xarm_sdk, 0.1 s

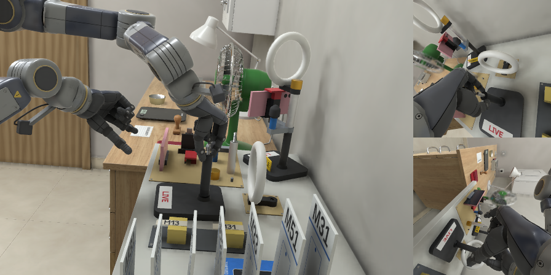R 449 61 149, 74 19 -64, -25 97 0, 72, tips 15 -12 123, 15 106 124, 6 44 74, -10 40 66, -21 39 60. L 614 102 125, -1 1 -100, -56 -83 0, 10, tips 16 -29 124, 15 -63 125, 7 -45 69, -10 -42 62, -21 -41 56. Camera 733 -658 453, -15 92 -35, 98 20 9
right.set_servo_cartesian([449.3, 60.9, 148.8, -179.8, 49.9, -165.1])
right.set_gripper_position(636)
right.move_thumb(15.1, -12.3, 123.0)
right.move_index(15.4, 105.5, 123.8)
right.move_middle(6.1, 43.6, 74.5)
right.move_ring(-9.7, 40.4, 65.9)
right.move_little(-21.1, 38.8, 60.2)
left.set_servo_cartesian([613.7, 101.5, 125.5, -179.9, 0.9, -33.8])
left.set_gripper_position(87)
left.move_thumb(16.4, -29.2, 123.6)
left.move_index(15.4, -63.4, 125.2)
left.move_middle(6.6, -44.7, 69.2)
left.move_ring(-9.9, -42.2, 61.6)
left.move_little(-21.2, -40.7, 56.1)

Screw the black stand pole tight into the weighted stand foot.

right.set_servo_cartesian([449.5, 60.7, 148.7, -179.8, 49.9, -165.1])
right.set_gripper_position(634)
right.move_thumb(14.9, -12.0, 123.1)
right.move_index(15.6, 105.7, 124.2)
right.move_middle(6.5, 43.7, 74.6)
right.move_ring(-9.7, 40.4, 65.8)
right.move_little(-20.9, 38.8, 60.0)
left.set_servo_cartesian([613.8, 101.4, 125.5, -179.9, 0.9, -33.8])
left.set_gripper_position(0)
left.move_thumb(14.4, -46.2, 119.6)
left.move_index(18.3, -45.4, 120.2)
left.move_middle(6.5, -44.8, 68.6)
left.move_ring(-9.9, -42.1, 61.1)
left.move_little(-21.2, -40.7, 55.8)
